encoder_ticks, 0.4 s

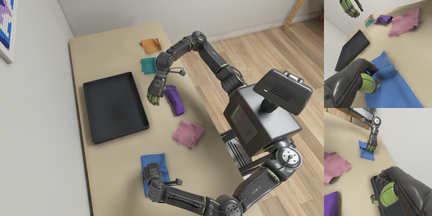R joints 132 75 -113 110 113 -66 -11, 430 -291 949, -1 1 -100, 71 71 0, 41, tips 15 19 124, 21 75 125, 4 75 125, -12 76 122, -28 78 109. L joints 79 19 -72 56 108 -78 -65, 564 41 794, 0 -3 -100, 13 99 -3, 0, tips 16 -46 121, 21 -60 125, 4 -61 124, -12 -58 122, -28 -60 109. Torso joints 257. Base. Camera 618 275 1835, -18 -49 -85, -94 33 0
3546,2899,757,3296,3332,1297,1921,41,15,19,124,21,75,125,4,75,125,-12,76,122,-28,78,109,2947,2259,1226,2687,3277,1165,1312,0,16,-46,121,21,-60,125,4,-61,124,-12,-58,122,-28,-60,109,257,0,0,2048

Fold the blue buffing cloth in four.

3545,2900,757,3296,3332,1297,1921,41,15,19,124,21,75,125,4,75,125,-12,76,122,-28,78,109,2956,2261,1209,2686,3288,1168,1313,0,17,-55,117,21,-52,122,4,-58,123,-12,-57,122,-28,-60,109,258,0,0,2048
